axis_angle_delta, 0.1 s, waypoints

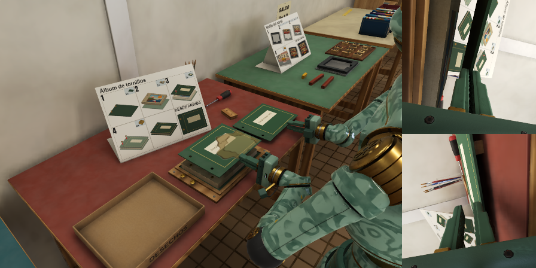R 476 -261 861, 99 1 -16, -16 -2 -99, 14. L 486 86 896, 100 1 3, -3 0 100, 3. Base. Camera 61 764 1554, 55 -61 -57, -75 -66 -3

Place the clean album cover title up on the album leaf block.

right position: 0.2 0.0 -1.6; rotation: -0.03 1.00 0.00 2.7
left position: 0.0 0.0 0.0; gripper: 0.0
base: 0.0 0.0 0.0
